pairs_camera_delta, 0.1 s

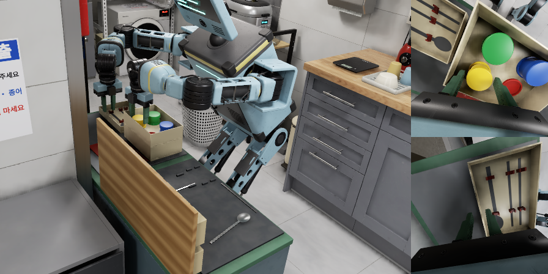R -420 -126 1815, -8 87 49, 80 -24 55, 28. L -267 -78 1680, -8 87 49, 78 36 -51, 66. Base. Camera 903, 8 -87 -49

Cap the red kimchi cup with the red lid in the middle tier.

R: position x=+0 y=+0 z=+0 | L: position x=+0 y=-4 z=-2 rotation rx=+0.1 ry=+0.0 rz=-0.1 | base forward=+0 left=+0 turn_left=+0.0
